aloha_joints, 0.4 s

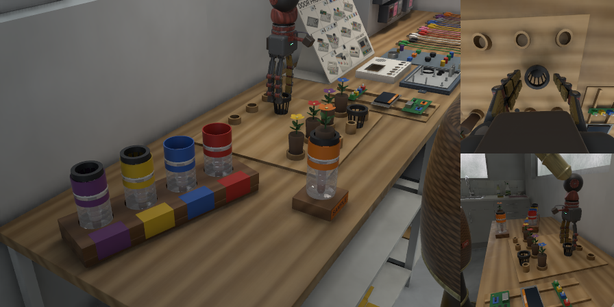R joints 1 46 24 65 0 45 -23, 743 -9 73, 0 0 -100, 37 -93 0, 76. Torso joints 295. Base. Camera -304 927 614, 72 -51 -47, -59 -81 -3
[0.016, 0.799, 0.427, 1.132, 0.008, 0.777, -0.397, 0.58, 0.295, 0.000, 0.000, 0.000]

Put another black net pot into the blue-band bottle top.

[0.015, 0.800, 0.426, 1.132, 0.007, 0.779, -0.396, 0.37, 0.295, 0.000, 0.000, 0.000]
